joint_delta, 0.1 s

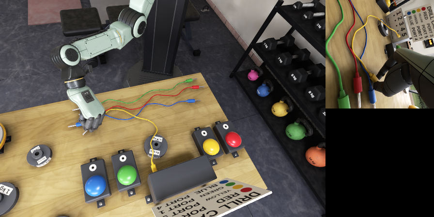R joints 27 37 69 37 -80 -96, 762 -205 20, 41 -21 -89, 46 89 0, 0, tips 19 42 148, 21 69 150, 8 52 82, -14 48 73. Torso joints 568. Base. Camera 1031 34 679, -52 4 -85, -12 99 12

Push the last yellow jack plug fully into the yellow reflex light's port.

R499501500497498502500t500499500i500501500m500500502r500500502
